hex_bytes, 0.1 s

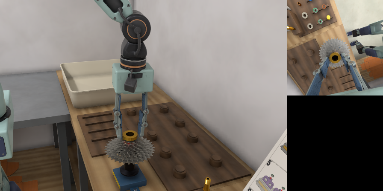R -23 396 663, -2 100 2, -97 -2 -24, 48. Base. Camera 574, 1 41 91, 100 -3 0

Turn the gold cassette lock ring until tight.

8058027FF7F27FF577A78800800800
